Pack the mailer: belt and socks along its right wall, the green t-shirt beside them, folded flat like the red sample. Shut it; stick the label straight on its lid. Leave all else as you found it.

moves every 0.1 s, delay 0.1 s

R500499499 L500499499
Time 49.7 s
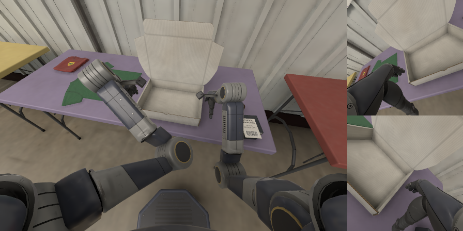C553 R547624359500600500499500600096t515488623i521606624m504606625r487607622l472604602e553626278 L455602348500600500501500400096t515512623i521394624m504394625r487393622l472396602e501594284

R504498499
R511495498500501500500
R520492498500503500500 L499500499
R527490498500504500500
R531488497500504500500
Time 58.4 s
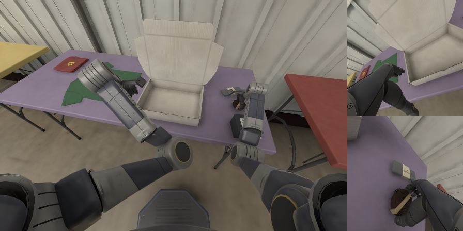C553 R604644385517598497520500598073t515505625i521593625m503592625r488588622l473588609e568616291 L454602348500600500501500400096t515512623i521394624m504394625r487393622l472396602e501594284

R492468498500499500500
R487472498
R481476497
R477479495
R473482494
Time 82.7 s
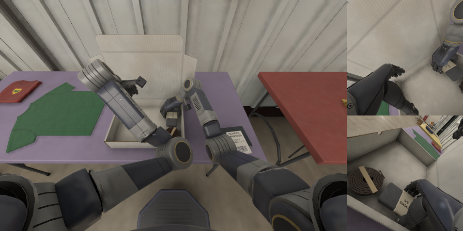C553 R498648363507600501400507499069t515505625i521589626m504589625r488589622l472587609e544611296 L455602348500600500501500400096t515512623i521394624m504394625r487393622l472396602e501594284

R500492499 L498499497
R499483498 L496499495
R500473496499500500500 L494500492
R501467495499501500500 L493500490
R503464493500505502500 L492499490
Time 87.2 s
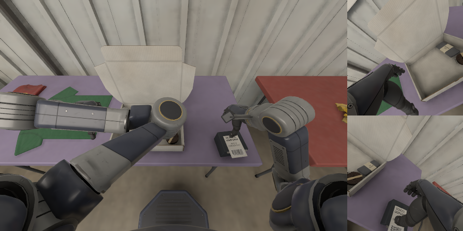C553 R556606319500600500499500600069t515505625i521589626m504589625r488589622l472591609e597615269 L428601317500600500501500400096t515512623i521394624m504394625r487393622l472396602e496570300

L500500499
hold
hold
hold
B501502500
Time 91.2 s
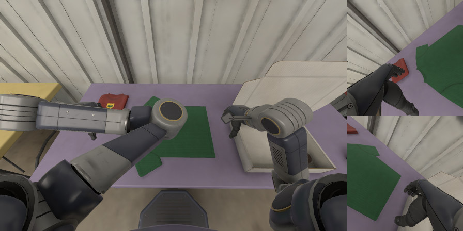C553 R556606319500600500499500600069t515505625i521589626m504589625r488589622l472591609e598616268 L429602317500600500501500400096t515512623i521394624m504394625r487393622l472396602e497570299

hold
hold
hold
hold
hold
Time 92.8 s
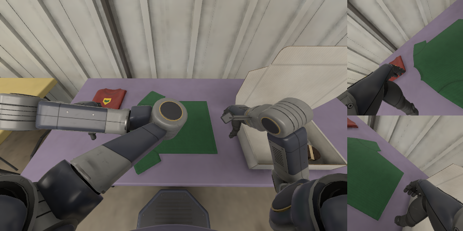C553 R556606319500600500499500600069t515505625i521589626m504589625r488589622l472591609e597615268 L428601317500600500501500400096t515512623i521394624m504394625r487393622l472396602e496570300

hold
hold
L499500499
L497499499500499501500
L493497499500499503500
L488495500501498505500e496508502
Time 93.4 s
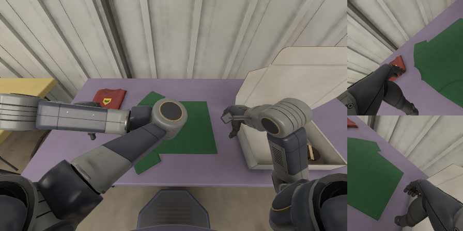C553 R556606319500600500499500600069t515505625i521589626m504589625r488589622l472591609e597616268 L428601317498600500502500400096t515512623i521394624m504394625r487393622l472396602e496570300

L484493500501497507500e493513503
L481491499501496509500e492515503
L477488499501496511500e491517504
L474485500501495513500e487520504
L473483500501495515500e486523503
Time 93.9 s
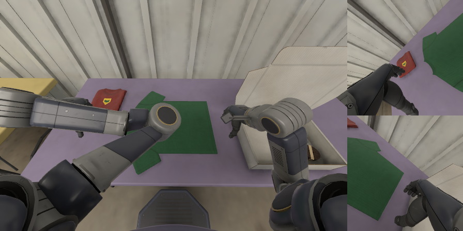C553 R556606319500600500499500600069t515505625i521589626m504589625r488589622l472591609e597616268 L417596317481598500509502400096t515512623i521394624m504394625r487393622l472396602e492577301

L473481499500495517500e484525501
L474477499500494518500e482527500
L475475499501495520500e479529498
L477474499500496521500e477531497
L481473501499497522500e475531494
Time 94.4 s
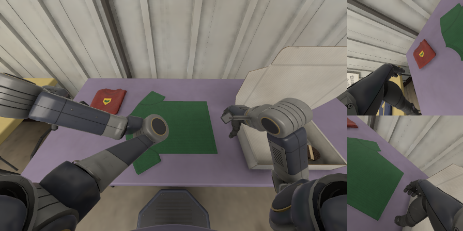C553 R556606319500600500499500600069t515505625i521589626m504589625r488589622l472591609e597616268 L401583317449586497517507402096t515512623i521394624m504394625r487393622l472396602e482590302

L486473503499498522500e473532492
L491474505499499523500e472532488
L496476507498500523500e472532485
L502480510497502522500e471530482
L507485516496504521500e471529480
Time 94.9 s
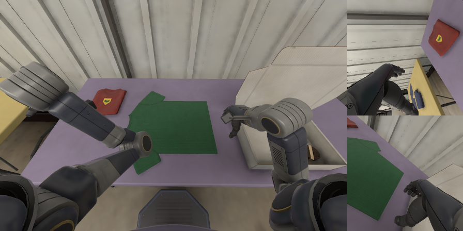C553 R556606319500600500499500600069t515505625i521589626m504589625r488589622l472591609e597616268 L395568320418557493515510402096t515512623i521394624m504394625r487393622l472396602e467607297

L515492524496507520500e473526478
L525501539497511516500e475522478
L538513562498516508500e478514485
L546526578500519497500e484504495
L547533578501518488500e491497505
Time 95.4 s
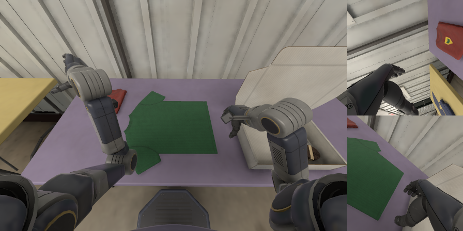C553 R556606319500600500499500600069t515505625i521589626m504589625r488589622l472591609e597616268 L409568345406533509492506400096t515512623i521394624m504394625r487393622l472396602e453620287

L545535570501515482500e495491512
L543535561500512478500e496488515
L542536553499509476500e497487515
L540536545498506476500e498487515
L537535538496504476500e498487514
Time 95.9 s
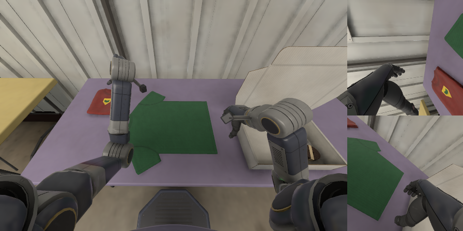C553 R556606319500600500499500600069t515505625i521589626m504589625r488589622l472591609e597616268 L434590381428564527474512404096t515512623i521394624m504394625r487393622l472396602e450615292

L534534532495502475500e497487513
L531532526495500476500e497487512
L528530521495498478500e498488511
L525527516494496479500e498489510
L521524512494495480500e498489509
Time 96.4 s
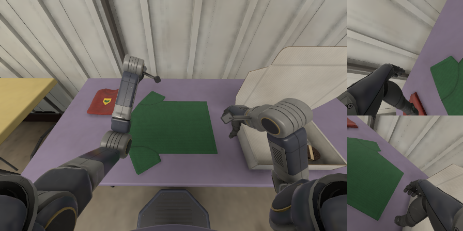C553 R556606319500600500499500600069t515505625i521589626m504589625r488589622l472591609e597616268 L452611397461590519480512403096t515512623i521394624m504394625r487393622l472396602e448609299

L518521510494495482500e498490508
L515519507494494484500e498491507
L511516505495494486500e498492506
L509513504496494488500e498493505
L507511502496495491500e499494504
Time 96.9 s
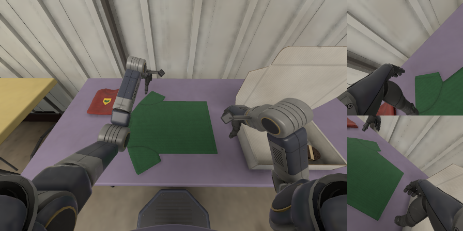C553 R556606319500600500499500600069t515505625i521589626m504589625r488589622l472591609e597616268 L462622401489599505494505400096t515512623i521394624m504394625r487393622l472396602e447604303

L505509501497496493500e499495504
L504505501498497494500e499496503
L502503500499498496500
hold
hold
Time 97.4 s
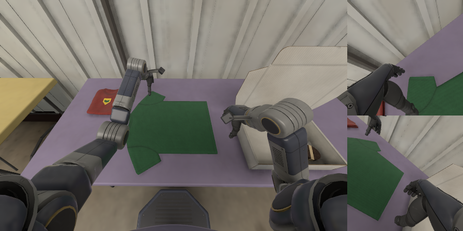C553 R556606319500600500499500600069t515505625i521589626m504589625r488589622l472591609e597616268 L465626402500600500501500400096t515512623i521394624m504394625r487393622l472396602e446602304

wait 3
L499499498
hold
hold
R499500500i500501500m500499500l501499500 Lt500499500i500501500m500501500r500501500
R498501507t500508500i500493500m500491500r500492500l500489501e505495502 L500500500t500491501i500509501m500509500r500509500l500507504
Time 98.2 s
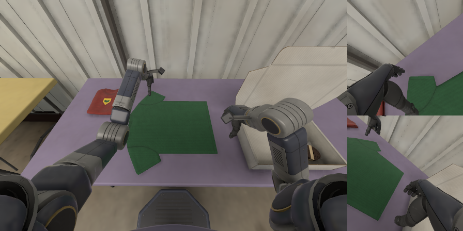C553 R556606319500600500499500600069t515505625i521589626m504589625r488589622l472591609e597616268 L465626402500600500501500400096t515512623i521394624m504394625r487393622l472396602e446602304

R495503515t500511500i500490500m500488500r500489500l500486501e511489504 L500502502t500489501i500513501m500512500r500512500l500509505
R493506524t500511500m500488500r500489500e514484509 L500504504t500485501i500514501m500512500r500512500l501509504
R491508531t500510500i500490500m500495500r500495500l500497500e509485513 L500506505t500487500i500512500m500512500r500512500l501510504
R491508534t500502500i500494500m500495500r500495500l500498500e501490516 L499506505t500487500i500512500m500512500r500512500l500508503
R491509535t500503500i500495500e496495515 L499506505500500500500t500487500i500511500m500512500r500512500l500513502
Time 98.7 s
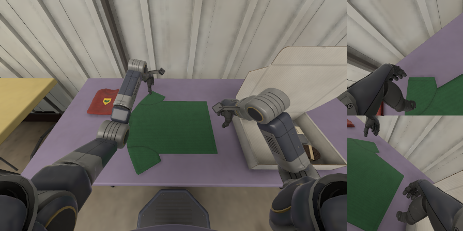C553 R552609331500600499499501600044t515517625i521577626m504577625r488578622l472577610e602610272 L465629404500600500501500400068t515494624i521413626m504410625r488410622l473408608e447601305

R492511534501500500500t500500499m500499500e494497514 L499506504t500487500i500512500m500512500r500512500l500513501
R495512533t500507499i500495499m500499500e494498512 L500506504t500499500i500501500m500501500r500506500l500507500
R496514533t500502500i500498500e494498511 L500507504t500490498i500505499m500503499r500506500l500504499
R497515534t500506499i500497499m500497499e492499511 L500507504t500499500i500503500m500504500l500501499
R498515534t500499500i500502500m500499500e488502511 L499507504t500497500m500505500r500504500l500503500
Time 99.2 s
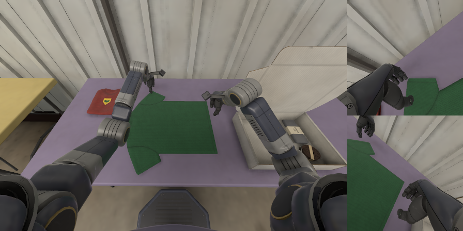C553 R549617350500600499499501600036t515521624i521571625m504574625r488575622l472576610e599607279 L465633407500600500501500400044t515481624i521424625m504420625r488423622l473422609e448599306

R498515533 L499507503500500500500t500500501m500504501
R498515532 L500506503t501489498i500506499m500502499
R498515533 L500506504t502475494i500513497m500506498
R498516533 L500507504t500501500i500499500m500501500
R498516532 L500507503i500495501
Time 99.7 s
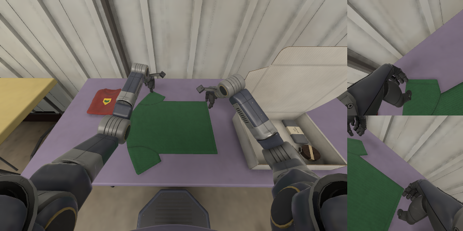C553 R548626369500600499499501600037t515521624i521573625m504573625r488575622l472576610e593606286 L464637409500600500501500400019t516466621i521435624m504428624r488426622l472424610e449597307

R498518531 L500507502
R498521528e491494513 L499507502
R499524525 L499508501
R499526523 L500508501
R499523517 L500506500
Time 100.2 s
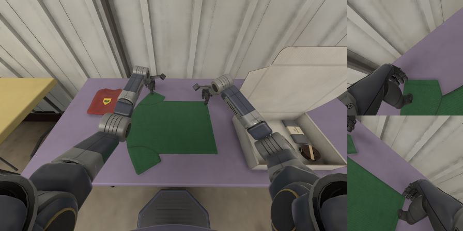C553 R547636384500600499499501600037t515521624i521573625m504573625r488575622l472576610e588603293 L464641411500600500501500400037t515479624i521427625m504427625r488426622l472424610e450595308

R500516511 L499503499
R500508504 L499501499
hold
hold
L500499498
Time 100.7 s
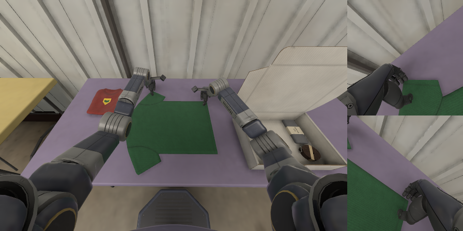C553 R547644390500600500499500600037t515521624i521573625m504573625r488575622l472576610e585604295 L464644412500600500501500400037t515479624i521427625m504427625r488426622l472424610e450594308

hold
R499501499 L499501498
R499503499501500500500 L499503499
R499504499 L499505499501500500500
R500505499501501500500 L500505499502500500500
R499506498502501500500 L499506499
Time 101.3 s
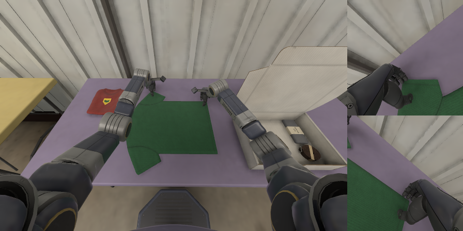C553 R547645390500600501499499600037t515521624i521573625m504573625r488575622l472576610e585605294 L464645412500600501500501400037t515479624i521427625m504427625r488426622l472424610e450594308

R499507498 L499506499501500500500
R499505499501500500500 L499505499501500500500
R500503499501500500500 L499504498501500500500
hold
hold
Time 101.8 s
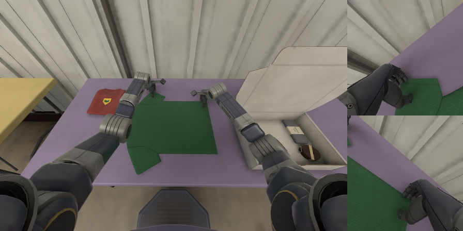C553 R547649390500600503500497600037t515521624i521573625m504573625r488575622l472576610e584607293 L464649412500600502500502400037t515479624i521427625m504427625r488426622l472424610e450596307

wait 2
R500500499 L500499499
R499502499 L500501499
R499503499 L500502499
R500503499 L500502498
R500505499 L500502498
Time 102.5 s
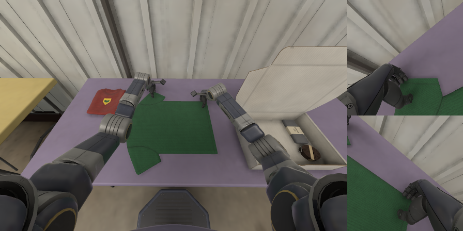C553 R547649390500600503500497600037t515521624i521573625m504573625r488575622l472576610e584607293 L464649413500600503501503400038t515479624i521427625m504427625r488426622l472424610e450595308

hold
Rt500500501
L500503499
Lt500501501
Rt501499501
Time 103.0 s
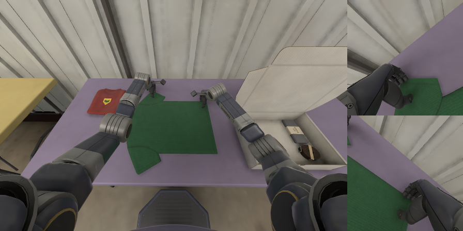C553 R547649391500600503500497600037t515520624i521573625m504573625r488575622l472576610e584607293 L464649413500600503501503400038t515480624i521427625m504427625r488426622l472424610e450595308

L499503498
Li500499500
Rt501499500
Lt500501500
hold
R500505498t500505500i500495500m500495500r500494500l500497500 Lt500494500i500505500m500505500r500505500l500504500
R500504497 L500504496
R500504496i500495500m500495500r500494500l500496500 L500505495i500505500m500505500r500505500
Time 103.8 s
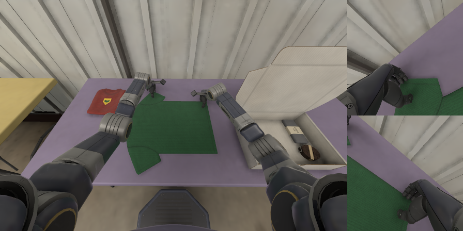C553 R547649391500600503500497600034t515521625i521571625m504571625r488572622l472574610e584607294 L464649413500600503500503400035t515478625i521429625m504429625r488429622l472426610e450595309

R500505496t500505500i500495500m500495500r500494500l500495500 L499505495t501494500i500505500m500505500r500505500l500504500
R500505496t500505500i500495500m500495500r500494500 L498505495t501494500i500505500m500505500r500505500l500505500
R500505496t501505500i500495500m500495500r500494500l501494500 L499504495t501494500i500505500m500505500r500505500l500505500
R500505496t501505500i500495500m500495500r500494499l501494500 L499504496t500494500i500505500m500505500r500505500l500505500
R501505496t501505500i500495500m500495500r500494499l500494500 L499504496t500494500i500505500m500505500r500505500l500506500
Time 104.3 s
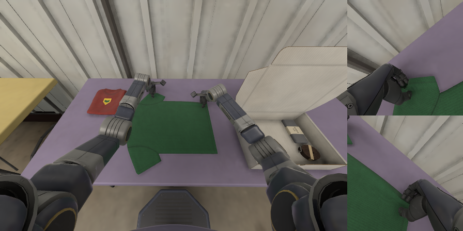C553 R547649389500600503500497600020t514528625i521563625m504563625r488563622l472567610e584608293 L464649411500600503500503400020t515471625i521436625m504436625r488436622l472433610e450598307

R501505496t501505500i500495500m500495500r500494500l500494500 L499504495t500494500i500505500m500505500r500505500l500506500
R500505496t500505500i500494500m500495500r500495500l500494500 L499504495t501494500i500506500m500505500r500505500l500506500
R500504496t500505500i500494500m500495500r500495500l500494500 L499504496t501493500i500506500m500505500r500505500l500506500
R500504496t500505500i500494500m500495500r500495500l500494499 L499504496t500493500i500506500m500506500r500505500l500506500
R500505496t500505500i500493500m500494500r500495500l500494499 L499504496t500493499i500506499m500506499r500506500l501506500
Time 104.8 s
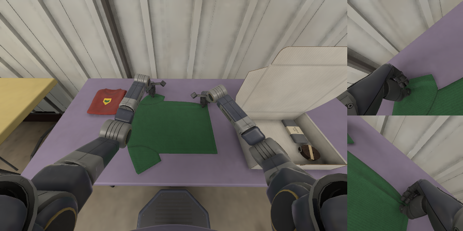C553 R547649388500600503500497600007t515534625i521556626m504556626r488554622l472558610e585609291 L464649410500600503500503400004t515463625i521444626m504444626r488444622l472442610e449600305

Rt500506500i500493499m500494500r500495500l500494500 Lt500491499i500507499m500506499r500506500l501506499
Rt501506499i500493498m500494499r500495500l500495500 Li500507499m500506500r500506500l501506499
Rt501504499i500496499m501498499l501496500 Lt500497499i500502499r500505500
R501505498t502520493i498488495m501494497 L499505498t500494498i499505498m500502499l500503500
Rt505534484i497480491m501490494 Lt502477492i498513495m500506496
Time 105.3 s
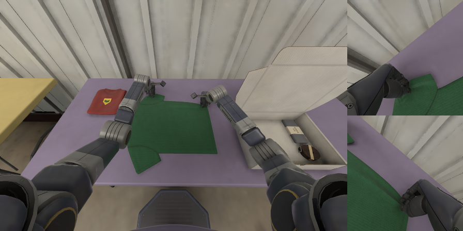C553 R547649387500600504500496600001t514536625i522552626m504552626r487548622l472550609e585609290 L464649409500600503501503400000t515462626i521448626m504449627r487452622l473450609e449601305

Rt507543476i497474487m501487493 Lt504461482i498519491m501509494
R501504499 L499504497t506451473i498525487m501512493
hold
hold
Lt506454474
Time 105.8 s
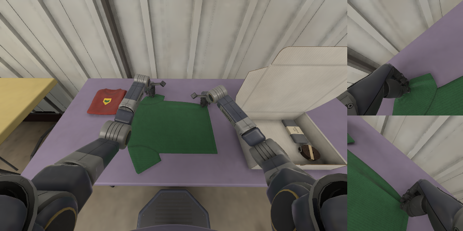C553 R547649387500600504500496600000t514538625i521552626m502551626r488547622l473549609e585609290 L464649409500600503501503400000t515459626i521446627m502452624r488453622l473451609e449601305

Rt507543476i497473486m503486493
hold
R500503498 L499502498
R501502498m504486493 L499499497500500500500
R501500498t507543475i497472486 L499494496
R501497498500500500500 L500488495501500500500
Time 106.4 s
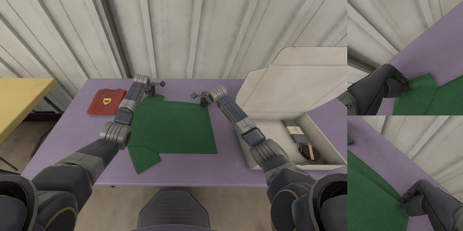C553 R547649387500600503500497600000t514538625i521552626m502550626r488547622l473549609e585609290 L464649408500600503501503400000t515459626i521445627m502452624r488453622l473451609e448602304

R501495497501500500500 L500484495
R500494496 L499485494501500501500
R500494497501500499500 L499485493502500501500
R500494497501500499500 L500486492502500500500
R499493496502500500500 L500487491502500500500
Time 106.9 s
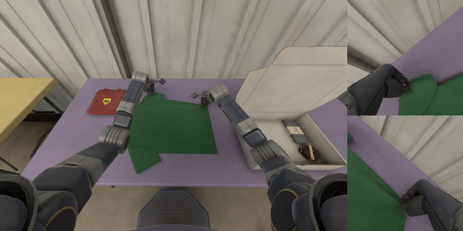C553 R547646385501600505500495600000t514538625i521552626m502550626r488547622l473549609e586609289 L464641405499600506500506400000t515459626i521445627m502452624r488453622l473451609e447605301

R499494496503500500500 L499487491503500500500
R500494496504500500500 L500487490503500500500
R500494495504500500500 L500487489503500499500
R500495495503500500500 L500488489503500499500
R500495495503500500500 L499488489503500500500
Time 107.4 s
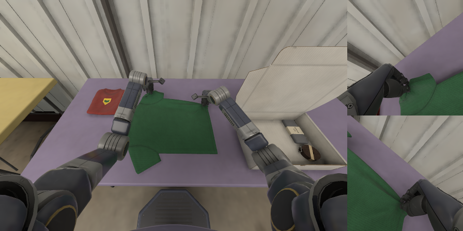C553 R547643384500599511500489599000t514538625i521552626m502550626r488547622l473549609e587612286 L464634401500599512501512401000t515459626i521445627m502452624r488453622l473451609e446610297

R500495495503500500500 L499489491503500500500
R499496496503500500500 L500492493502500500500
L500495495
R500499499
hold
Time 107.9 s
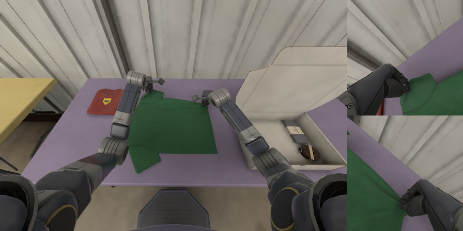C553 R547642383500599515500485599000t514538625i521552626m502550626r488547622l473549609e587613283 L464630397500599515501515401000t515458626i521445627m502452624r488453622l473451609e445613294

hold
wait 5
R500498498501500500500 L500497495502500500500
R500498496503500500500 L500495489503500500500
R500498494504500500500 L499493484504500500500
R500497493505499500500 L499491481506500500500
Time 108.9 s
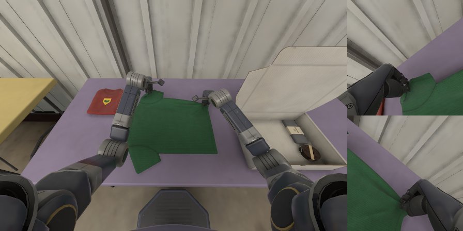C553 R547641382500599517500483599000t514538625i521552626m502550626r488547622l473549609e587614282 L464629395500599517501517402000t515458626i521445627m502452624r488453622l473451609e445615292

R501497493506500500500m503486492 L499491479506500500500
R500497492506500500500t507533479 L500491479506500500500
R500497492505500500500 L500491479506500500500
R499497493505500500500 L500492479505500500500
R500497493505500500500t502494502i500501500m500504500r500504500l500502500 L500494479505500500500
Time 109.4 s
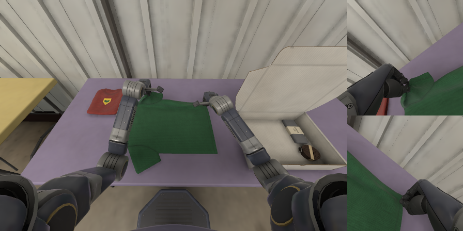C553 R547640379500596527499473596000t513548622i521548625m504547625r488547622l473549609e587619274 L464624385500596529501529404000t515458626i521445627m502452624r488453622l473451609e444623281

R500498493506499500500i500502500l500504500e499506487 L499496479506500500500
R500499493506500500500t502504499i499496498m501501499 L499499479506500500500
R500499493506500500500t505530484i497480490m501492496 L500502479506500500500
R499500493505500500500t504522490i498484493m501494497 L500504479506500500500
R500500493505500500500t502511495i499489496m500497499 L499506479506500500500
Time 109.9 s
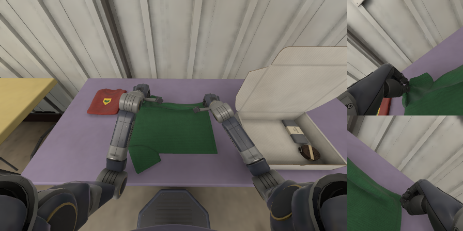C553 R547639376500593537499463593000t514548622i522552626m504550624r488551622l473553609e585624266 L464623374499592539500539408000t515458625i521445627m502452624r488453622l473451609e445629268

R500501493505500500500t501500499i498496499m500499500 L500507478506500500500
R500501492506500500500t500495501i497502501m499500500 L500507478506500500500
R500501492506500500500t500495501 L500507479506500500500
R500501493505500500500 L500508480506500500500
R500502493505500500500i500499500m500501501 L500510480505500500500
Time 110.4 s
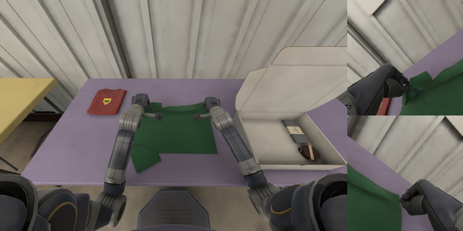C553 R547640373499588547499453588000t513547622i523551626m503550625r488551622l473553609e580628257 L464626363499587550501550413000t515458625i521445627m502452624r488453622l473451609e447634250

R500502493506500500500t500498500 L499511481505500500500
R499503492506500500500t500497500 L499512483505500500500
R499503492505500500500 L499514484504500500500
R500504492505500500500i500501500 L499515484504500500500
R500504491505500500500 L500516484504500500500
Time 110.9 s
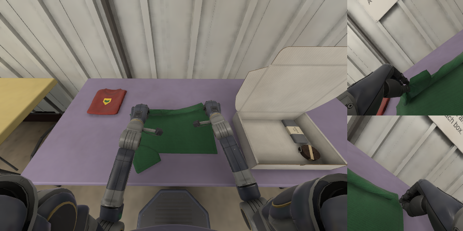C553 R547641370499583555499445583000t513546621i523549625m503550625r488551622l473553609e571632247 L464633354499582558500558418000t515458625i521445627m502452624r488453622l473451609e449633232

R498506490505499500500e458505480 L500516484504500500500
R499503492506499500500t500498500i501503501e444502483 L499515484504500500500
R501500495505501500500e455499490 L499512487504500500500
R500502495503501499500e476497494 L500508491503500500500
Re490499496 L501504495
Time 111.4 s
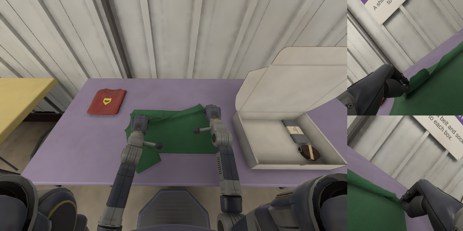C553 R547643366499577563500437577000t512545621i523549625m503551626r488551622l473553609e549634238 L464640346499577564500564423000t515458625i521444627m502452624r488453622l473451609e452630218

hold
hold
hold
hold
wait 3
R500500499 L500501499
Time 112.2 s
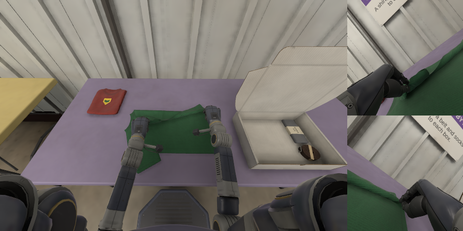C553 R547643366500577564499436577000t512544621i523550626m503551626r488551622l473553609e546633237 L465642345499576564500564424000t515458625i521444627m502452624r488453622l473451609e453629216

R501501499m500499499 L500502499
R501502498i500501500 L500504498
R500502498 L500505497
R499503498t501500501 L500505497500500499500
R500503498 L500504498
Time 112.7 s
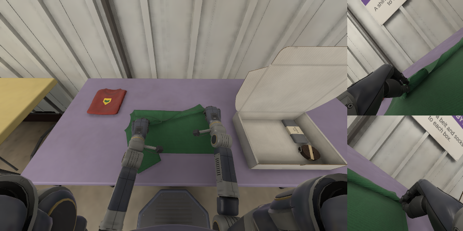C553 R548644365500577564499436577000t512544621i523548625m503550625r488551622l473553609e546633236 L465644345499576564500564424000t515458625i521444627m502452624r488453622l473451609e453629215

R500502498 L500503498
R500501498 L500503498
hold
R500500499i501503501
Rt500499500
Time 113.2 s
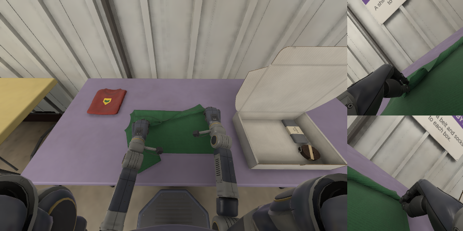C553 R548645365500577564499436577000t512544622i523548625m503551625r488551622l473553609e545633236 L465645344500577564501564424000t515458625i521444627m502452624r488453622l473451609e454628214

hold
Rt500499500 Lt506457475i497529486m503509495
L500498499t504469484i498519491m502503497r499494500l499494501
L500497498t501496496i499499499m501490500r500487500l498487501
L500496497t499516499i499492498m500484501r500483500l499481501
Rm501499499 L500496497t499521499i501487498m501485500r500483500l500486500
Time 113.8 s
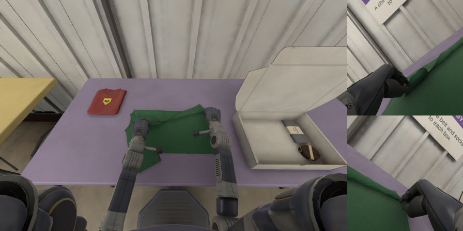C553 R548645365500577564499436577000t513544621i523550626m503551625r488551622l473553609e545633236 L465645344500577564501564423000t516457625i521442627m503449624r487448622l472446610e454628214

Ri500501500 Lt499523500i501486498m501485501r500488500
Lt500510500i500492500m500493500l501494499
L500500499t500501500i500498500
Rm500498500
Li500501500
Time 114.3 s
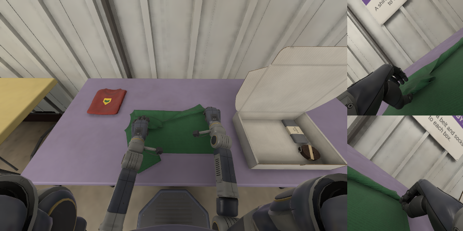C553 R548645365500577564499436577000t512543621i523548625m504551625r488551622l473553609e545633236 L465644343500576564501564424033t515478624i521429625m504430625r487430622l472429609e454628214

hold
hold
L500498495
L500496491
L501493487500501501500
L501491484
